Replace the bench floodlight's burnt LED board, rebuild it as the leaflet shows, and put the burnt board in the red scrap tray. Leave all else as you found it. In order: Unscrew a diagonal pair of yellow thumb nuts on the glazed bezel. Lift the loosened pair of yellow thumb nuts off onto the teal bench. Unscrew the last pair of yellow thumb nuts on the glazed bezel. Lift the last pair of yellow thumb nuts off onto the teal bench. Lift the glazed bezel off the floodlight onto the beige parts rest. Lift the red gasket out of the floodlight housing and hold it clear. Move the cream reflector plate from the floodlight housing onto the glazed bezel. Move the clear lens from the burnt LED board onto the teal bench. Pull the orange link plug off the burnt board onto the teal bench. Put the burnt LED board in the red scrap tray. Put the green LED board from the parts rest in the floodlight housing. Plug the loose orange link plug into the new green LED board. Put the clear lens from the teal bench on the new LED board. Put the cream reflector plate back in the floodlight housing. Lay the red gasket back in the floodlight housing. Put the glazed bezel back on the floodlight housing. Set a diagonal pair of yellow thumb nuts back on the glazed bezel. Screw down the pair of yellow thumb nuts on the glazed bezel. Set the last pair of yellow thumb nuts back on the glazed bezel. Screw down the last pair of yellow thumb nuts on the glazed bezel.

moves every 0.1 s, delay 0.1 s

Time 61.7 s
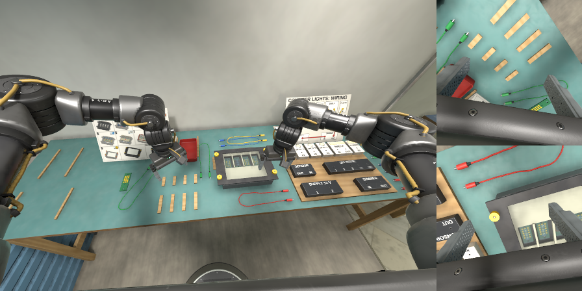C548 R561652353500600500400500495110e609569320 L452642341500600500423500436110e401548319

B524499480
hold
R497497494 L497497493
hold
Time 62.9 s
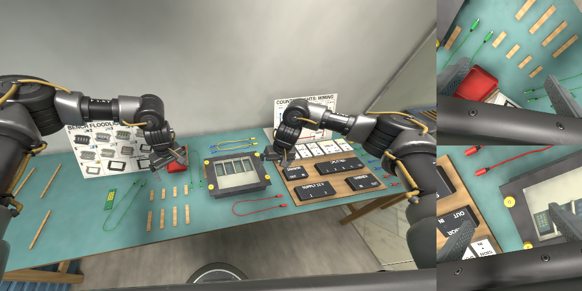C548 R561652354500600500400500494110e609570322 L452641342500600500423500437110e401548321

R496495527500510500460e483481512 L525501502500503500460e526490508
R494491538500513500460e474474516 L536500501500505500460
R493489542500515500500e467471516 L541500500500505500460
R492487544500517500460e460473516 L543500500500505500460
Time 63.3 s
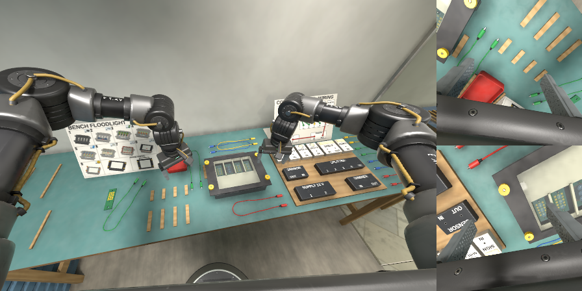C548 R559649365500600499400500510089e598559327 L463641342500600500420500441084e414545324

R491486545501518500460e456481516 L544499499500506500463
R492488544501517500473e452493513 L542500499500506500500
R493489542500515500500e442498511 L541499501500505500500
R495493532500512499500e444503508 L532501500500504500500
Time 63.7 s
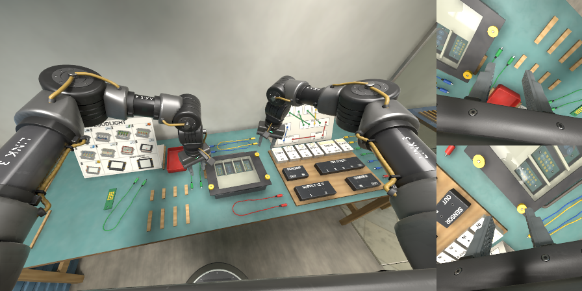C548 R556644383499600500405500532040e583555332 L480641342500600500415500447040e428546326

R495494524501509499500e452506504 L522500500500503499500
R496496513501505500500e472505501 L511500499
Re490504500 L503500499
hold
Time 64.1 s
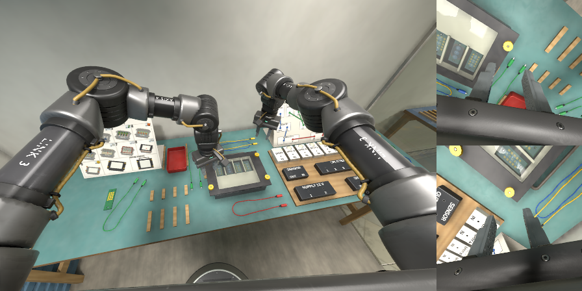C548 R554641394499600500411500545040e563557334 L490641342500600499413500450040e438547326

hold
hold
L500500500
R499501500 L499502500
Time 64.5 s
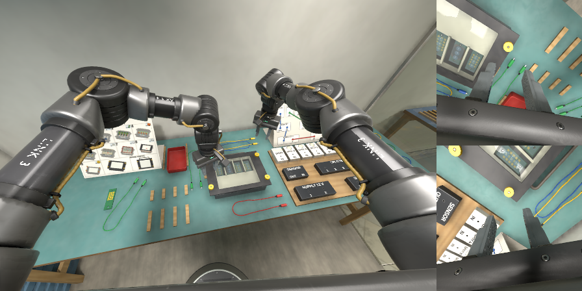C548 R554641394499600500411500545040e562557334 L490641342500600499413500450040e437547327

R499507500e501507500 L499507499e501506500
R500515499e501515500 L500515499e501514500
R501522500e500522500 L501522500e501521500
R501526501e498525500 L501526501e501524500
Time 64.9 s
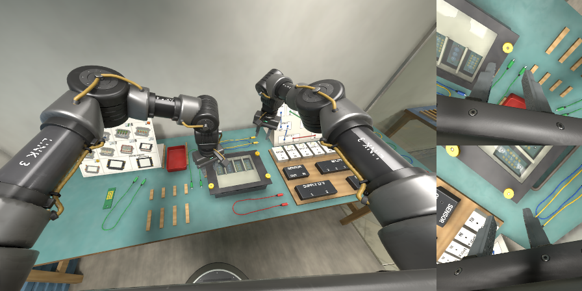C548 R554642394500600500411500545040e563558334 L490642342500600500413500450040e438548327

R500527500e499526500 L500526500e501526500
R500522500e500523500 L499522500e500523500
R500520500e500521500 L499520500e500521500
R500520499e500521500 L499520499e500521500
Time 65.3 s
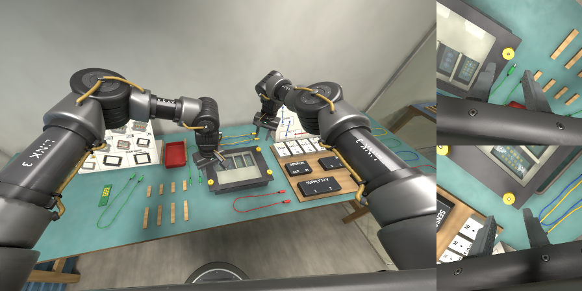C548 R554643394499600500411500545040e562558333 L490643342500600499413500450040e437548326

R499519500e500520500 L500520500e500521500
R500520500e501520500 L500520500e500521500
R500517500e502518500 L500517500e500518500
R500509500e502511500 L500509500e500511500
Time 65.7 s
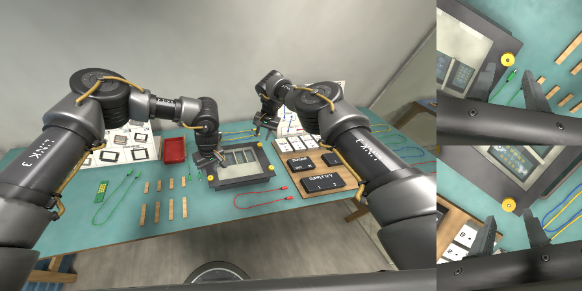C548 R554643394500600500411500545040e562558334 L490643342500600499413500450040e437548327

Re500504500
hold
hold
hold
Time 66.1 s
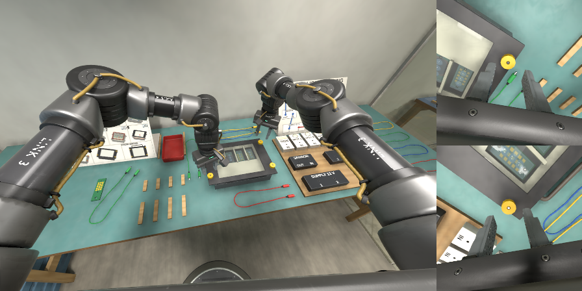C548 R554641394500600500411500545040e562557334 L490641342500600500413500450040e437546327

hold
R500512500 L501511501
R501522500 L501521502
R501524500 L500524502
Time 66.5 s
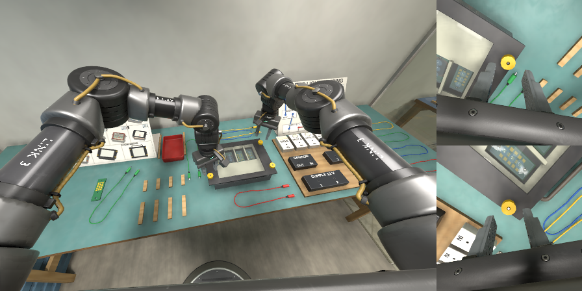C548 R554644394499600500411500545040e561561334 L491644343500600499413500450040e438550327

R500520501 L500521501
R500515501 L500515500
R500510500 L500510499
hold
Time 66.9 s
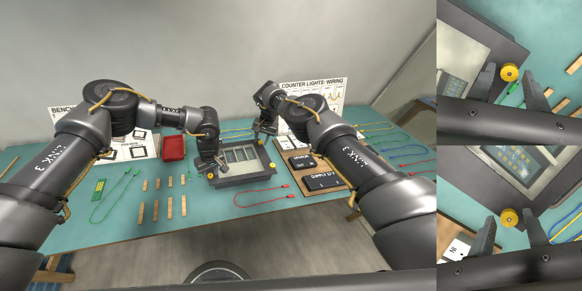C548 R554652394500600500411500545040e557567332 L491652343500600499413500450040e439555327

hold
R500500500500500500479 L500500500500500500479
hold
L500500500
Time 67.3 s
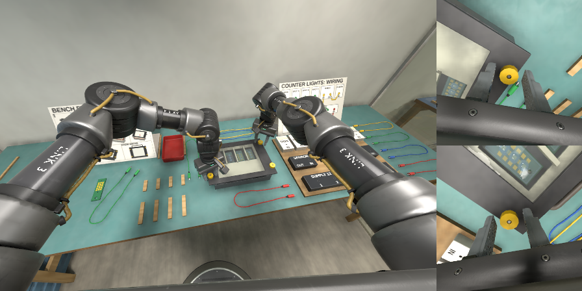C548 R554653394500600500411500545040e557567333 L490653343500600499413500450037e439555327

hold
hold
hold
R500500500501500500494 L500500500500500500495
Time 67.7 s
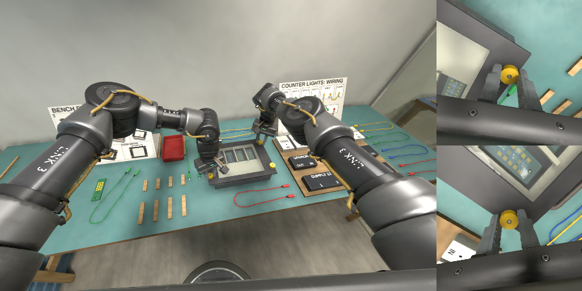C548 R554653394500600500411500545025e557567333 L491653343500600499413500450023e439555327

hold
R500500500500500500500
hold
hold
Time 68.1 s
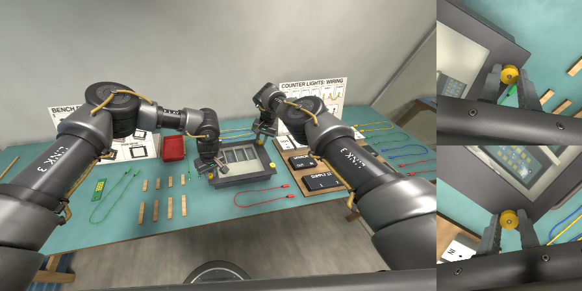C548 R554653394500600500411500545025e557567333 L490653343500600499413500450023e439555327

R500500500500475500500 L500500500500476500500
R500500500500450500500 L500500500500451500500
R500500500500441500500 L500500500500441500500e496510500
R500500500500441500500e506491501 L500500500500440500500e498505501
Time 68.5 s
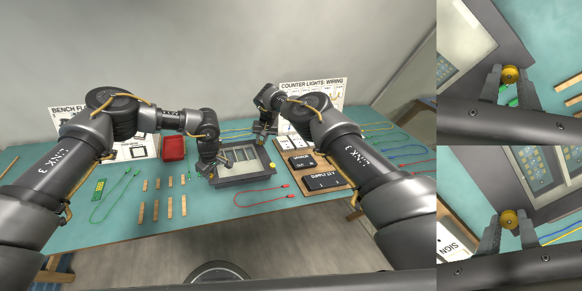C548 R554653394500600500401500488025e562562334 L491653343500600500455500411023e438558327

R500500499500441500500e502498501 L501500500500440500500
R500500500500441500500e500500500 L500500500500441500500e500503500
R500500500500440500500e499501500 L500500500500440500500
R500500500500439500500e499500500 L500500500500439500500e501500500
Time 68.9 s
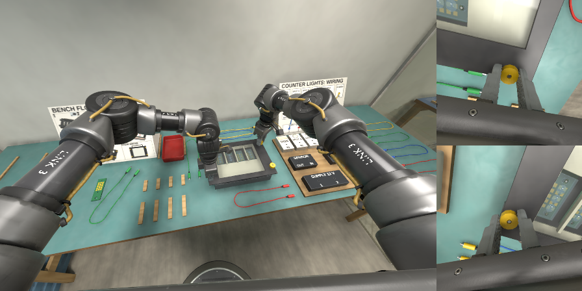C548 R554653394500600500437500422025e562562334 L491653343500600500530500405023e437560327

R500500500500440500500e500499500 L500500500500439500500e502498500
R500500500500441500500e500500500 L500500500500441500500e502499499
R500500500500441500500e500501500 L500500500500441500500e502499499
R500500500500440500500e500500500 L500500500500440500500e500501500
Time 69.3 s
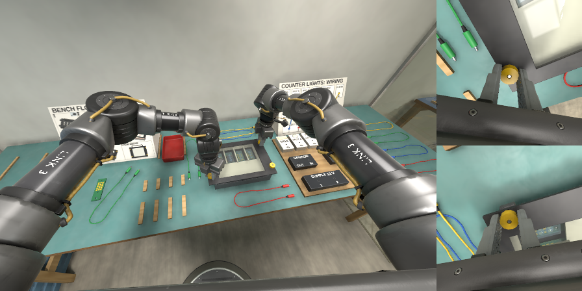C548 R554653394500600500523500403025e562561334 L491653343500600501594500465023e437560327

R500500500500441500500e501498500 L500500500500441500500e502499499
R500500500500440500500e500500500 L500500500500441500500e502500499
R500500500500440500500e499501500 L500500500500441500500e501500499
R500500500500441500500e500500500 L500499500500440500500e501499499
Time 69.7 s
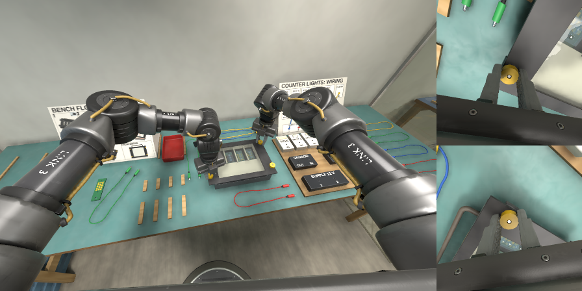C548 R554653394500600500595500467025e562561334 L491653343500600501580500560023e438560327

R500500500500441500500e500500500 L500499500500440500500e500500499
R500500500500441500500e500501500 L500499500500441499500e501499499
R500500500500440500500e500501500 L500499500500441499500e500497500
R500500500500440500500e500501499 L500499500500440500500e502495499
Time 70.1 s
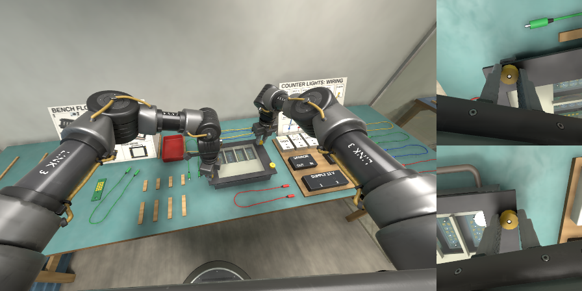C548 R554653394500600500590500543025e562561334 L491653343500600500514500599023e438560327

R500500500500441500500e501500499 L500499500500441500500e502496499
R500500500500440500500e501499500 L500499500500440500500e501497499
R500500500500441500500e502498500 L500499500500441500500e500500499
R500500500500444500515 L500499500500444500515
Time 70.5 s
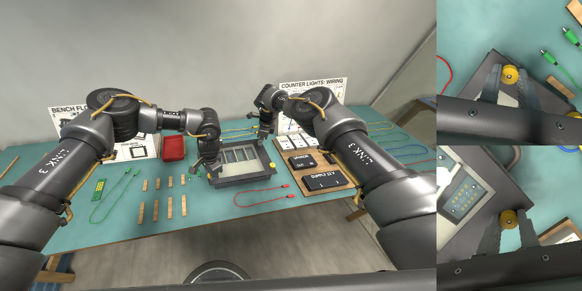C548 R554653394500600500523500597025e562561334 L491653343500600500431500573023e439558327

R500500500500465500506 L500499500500465500508
R500500500500487500500 L500499500500487500500
hold
hold
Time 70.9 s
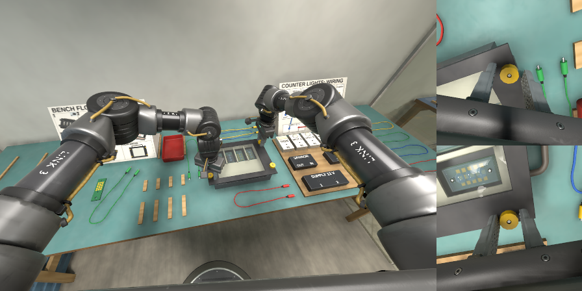C548 R554653394500600500480500598031e563559334 L491652343500600500407500538038e438560327

hold
hold
hold
R500500500500504500500 L500500499500504500500
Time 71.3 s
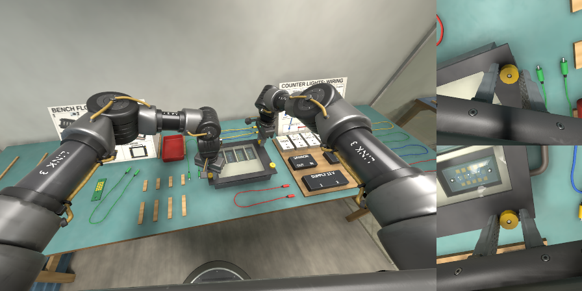C548 R554653394500600500481500598031e563559334 L491653343500600500408500538031e438560327

R500500500500525500500 L500500499500525500500
R499500500500547500500e492513499 L500500500500547500500e505486500
R500500500500557500500e487518498 L500500500500557500500
R500500499500560500500 L500500500500559500500
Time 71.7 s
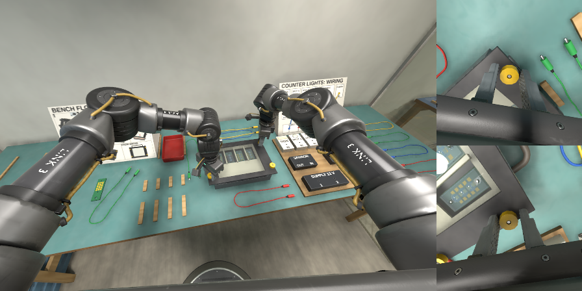C548 R554653394500600500538500593031e560564333 L491653343500600500443500582031e439556327

R500500499500560500500 L500500500500560500500
R500499499500559500500 L500499500500560500500e507482500
R500500499500559500500e493505500 L500499500500559500500
R500500500500560500500e500500500 L500499500500560500500
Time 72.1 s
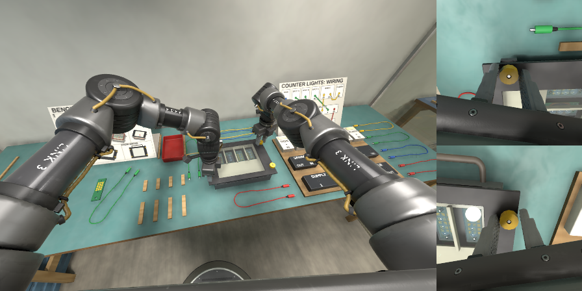C548 R554653394500600500596500528031e555569332 L491653343499600500529500596031e443549326

R500500500500559500500e502498501 L500500500500560500500
R500500500500559500500e501499500 L500500500500559500500e504491498
R500499500500560500500e500499500 L500500499500559499500e501496498
R500500500500560500500e500500500 L499500500500560499500e499499499
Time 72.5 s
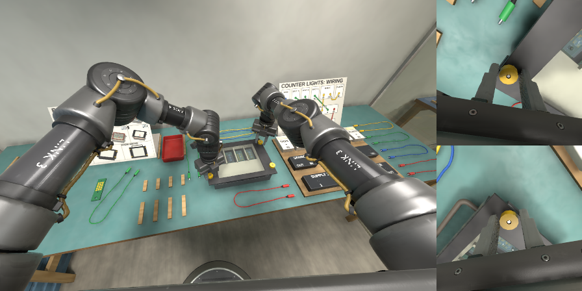C548 R554653394500600500582500443031e555569332 L491653343500600500593500537031e445545326

R500500500500560500500e498501500 L499500500500560500500e499501499
R500500500500559500500e499501500 L500500500500559500500e500501500
R500500500500559500500e501499500 L501500500500560500500e500500499
R500500499499560500500e501499500 L500499500500560500500e499501500
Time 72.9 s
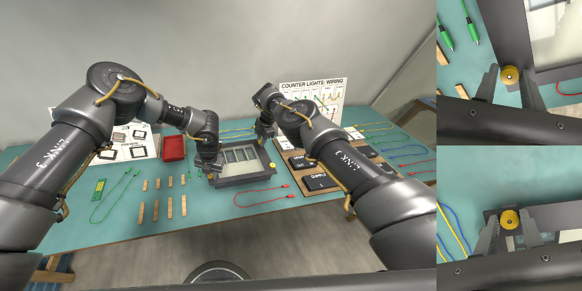C548 R554653394500600500517500401031e555569332 L491653343500600500592500460031e445545326

R500499499500559500500e500499500 L500499499500559500500e499501500
R499499500500560500500e499500500 L500500500500559500500e500499500
R500500500500560500500e500500500 L500500500500560500500e500500500
R500500500500560500500e501500500 L500500500500560500500e498501501
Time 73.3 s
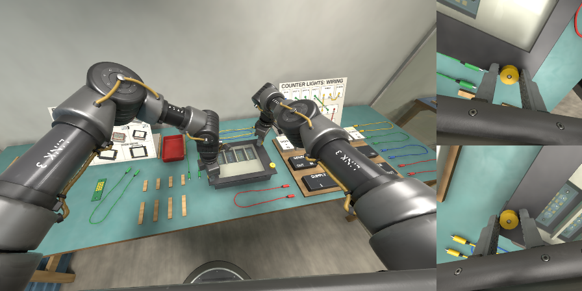C548 R554653394500600500434500425031e555569332 L491653343500600500527500404031e445545326

R500500500500560500500e501500500 L500500500500560499500e499499501
R500500500500560500500e501499500 L500500499500560500500e500499500
R500499499500559501500e500500501 L500500499500559500500
R500499499500556501488 L500500500500556500488
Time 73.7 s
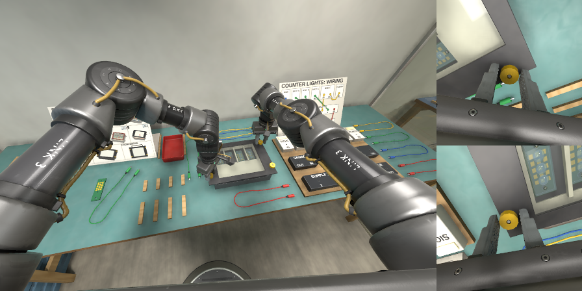C548 R554653394500600500401500515031e555569332 L491653343500600500433500426031e446544326

R501500500500536500500 L500499500500536500500
R500500500
L500500500500502500500
hold
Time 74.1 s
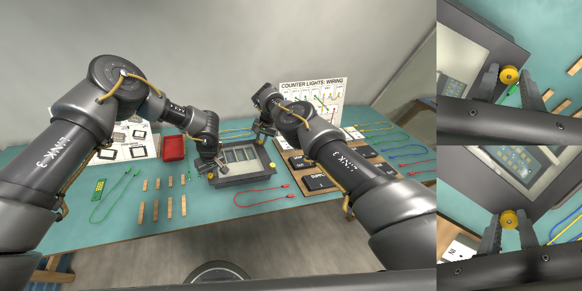C548 R554653394500600500411500545023e553570332 L491653343500600500413500451031e447541325

hold
R500500500500496500500 L500500500500495500500
R500500500500475500500 L500500500500475500494
R500500500500453500500 L500500500500453500500
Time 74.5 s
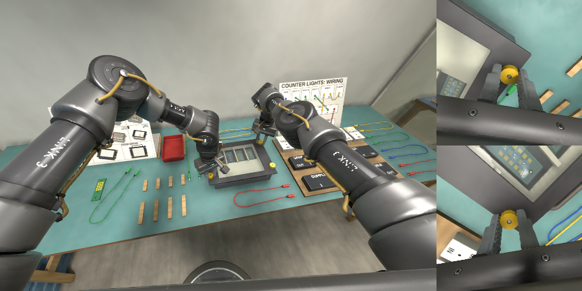C548 R554653394500600500405500531023e555569332 L491653343500600500422500438024e447543326

R500500500500442500500 L500500500500442500500
R500500500500440500500 L500500500500440500500
R500500500500440500500 L500500500500440500500
R500500500500441500500e506492501 L500500500500441499500
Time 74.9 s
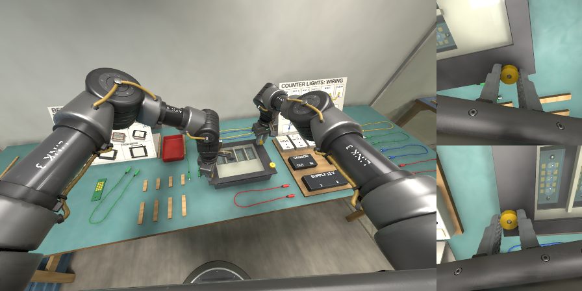C548 R554653394500600500416500446023e562562334 L491653343500600500499500400024e442550327

R500500500500442500500e500500500 L500500500500441499500
R500500500500441500500e500500500 L500500500500440500500
R500500500500440500500e500499500 L500500500500440500500
R500500500500440500500e499500500 L500500500500440500500
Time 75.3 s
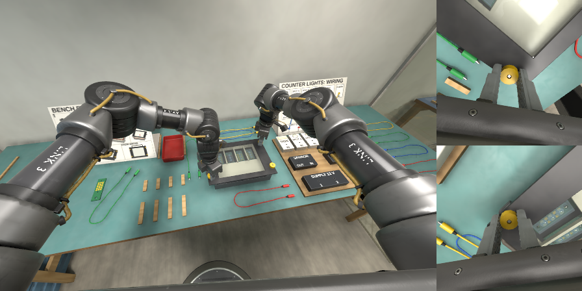C548 R554653394500600500488500401023e562561334 L491653343500600500577500436024e439556327

R500500500500440500500e499501500 L500500500500440500500
R500500500500441500500e499501500 L500500500500441500500e499505500
R500500500500441500500e499500500 L500500500500441500500e499501501
R500500500500440500500e499500500 L500500500500440500500e500499500
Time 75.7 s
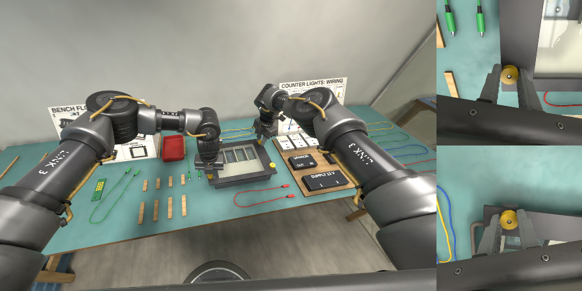C548 R554653394500600500571500429023e562561334 L491653343500600500598500521024e438560327

R500500500500441500500e500500500 L500500500500441500500e501498500
R500500500500440500500e500501500 L500500500500440500500e502499499
R500500500500440500500e500500500 L500500500500440500500e501497500
R500500500500440500500e501499500 L500500500500441500500e502496499
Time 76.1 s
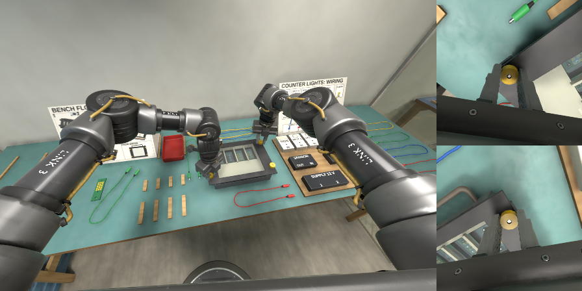C548 R554652394500600500600500499023e562561334 L491652343500600500555500583024e438559327

R500500500500440500500e500500500 L500500500500440500500e502498499
R500500500500441500500e500501499 L500500500500440500500e502498499
R500500500500441500500e500500500 L500500500500441500500e501498499
R500500500500440500500e500500500 L500500500500440500500e501500499
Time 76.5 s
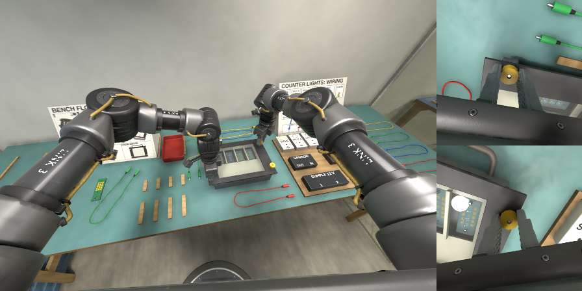C548 R554653394500600500563500578023e562561334 L491653343500600500469500595024e438558327

R500500500500440500500e501499500 L500500500500440500500e501500499
R500500500500444500514 L500500500500445500514e499502500
R500500500500465500508 L500500500500466500507
R500500500500487500500 L500500500500487500500
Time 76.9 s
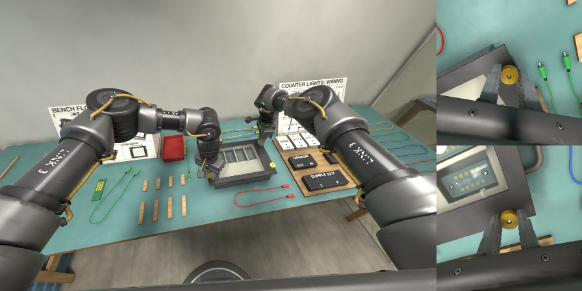C548 R554653394500600500482500598033e563559334 L491653343500600500408500540031e438559327

hold
hold
hold
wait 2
R500500500500525500500e496509499 L500500500500525500500
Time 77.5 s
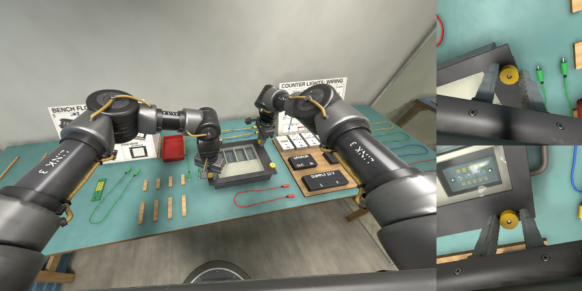C548 R554653394500600500481500598031e563559334 L491653343500600500408500538031e438559327

R500500500500550500500 L500500500500550500500
R500500499500559500500e487518498 L500499500500559500500e506483500
R500500499500559500500 L500499500500559500500
R500500499500560500500 L500500499500560500500
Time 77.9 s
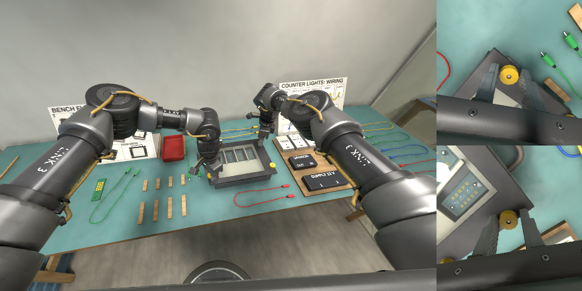C548 R554652394500600500538500593031e560564333 L491653343500600500444500583031e440554327

R500500500500559499500e487509498 L500500499500559500500e508483499
R499500500500559499500e496502498 L500499500500560500500
R500499500500559500500e499500500 L500499500500560500500
R501499500500559500500e501499500 L500500500500559500500
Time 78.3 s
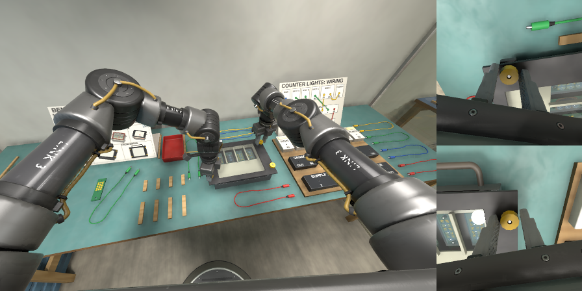C548 R554653394500600500599500517031e555568332 L491653343500600500541500591031e445546326

R500500499500560500500e500500500 L501500500500559500500e503495499
R500500500500560500500e501499500 L500500500500559500500e497502500
R500500500500559500500e500500500 L499500500500559500500e496503500
R500500500500560500500e501500500 L499500500500560500500e499500500
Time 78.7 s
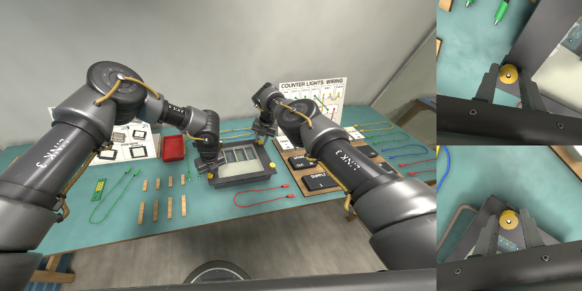C548 R554653394500600500582500443031e555568332 L491653343500600500593500537031e445545326

R500500500500560500500e500500500 L500500499500560500500e500499499
R500500499500560500500e501499500 L501500499500560500500e499501499
R500499499500559500500e499500501 L501500500500559500500
R500500500500559500500e498501500 L500500500500559500500e500498499
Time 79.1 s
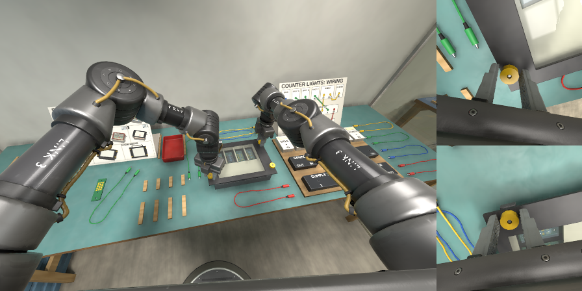C548 R554653394500600500506500400031e555568332 L491653343500600500587500450031e445545326

R499500500500559500500e500500500 L499499500500559500500e497502500
R500500500500560500500e500500500 L499500500500560500500e498501500
R500500500500560500500e501499500 L500500500500560500500e500500499
R500500500500559500500e500500500 L501499500500559500500e500501500
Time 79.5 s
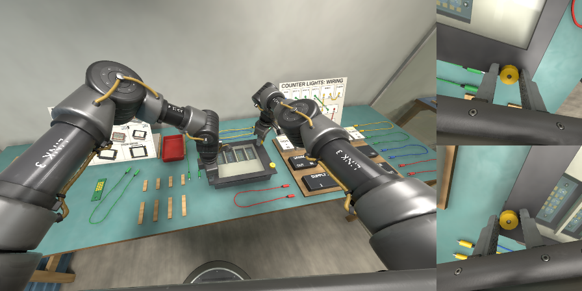C548 R554653394500600500426500433031e555569332 L491653343500600500515500401031e445544326

R500499500500560500500e501499500 L500500500500560500500e500500500
R500499500500560500500e498501500 L499500500500560500500e501499501
R500499500500556501488e500500500 L500500500500556500488
R499500499500535501500 L500500500500535500500
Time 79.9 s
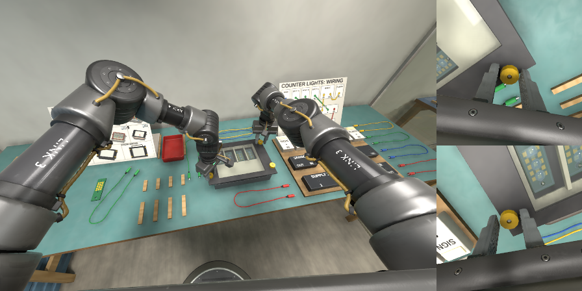C548 R554653394500600500403500526031e554569332 L491653343500600500425500434031e446543326

R500500499500512500500 L500499500500512500500
hold
R500501500500496500500 L500499500500496500493
R500501500500475500494 L500499500500475500504
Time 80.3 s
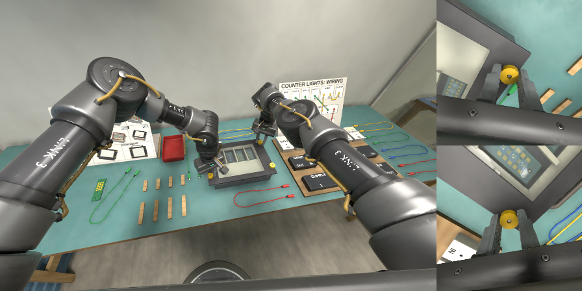C548 R554653394500600500411500545024e555569332 L490653343500600500413500450025e446543326

R500500500500452500500 L500499500500453500500
R500500500500442500500 L501499500499443500500
R500500500500441500500 L501499500499440500500
R500500499500441500500e509490502 L501499500500441500500
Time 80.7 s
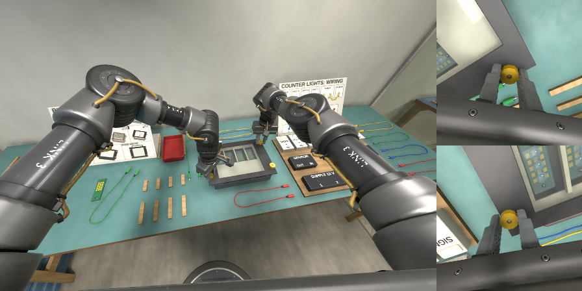C548 R554653394500600500403500477024e561563333 L490653343500600500465500406025e442549327

R500500499500441500500e504495501 L501499500500441500500
R500500499500440500500e501499501 L501499500500440500500
R500500500500441500500e498501500 L501499500500440500500
R500500500500441500500e498501500 L500499500500441500500
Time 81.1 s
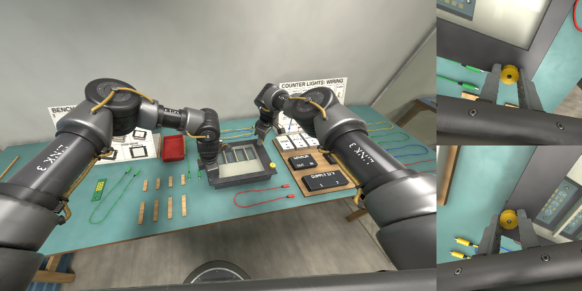C548 R554652394500600500447500415024e563561333 L491653343500600500542500409025e440554327

R500500500500440500500e499500500 L500499500500440500500
R500500500500440500500e500499500 L500499500500440500500e498507499
R500500500500441500500e499501499 L500499500500441500500e500502499
R500500500500440500500e498502500 L500499500501440500500e501498499
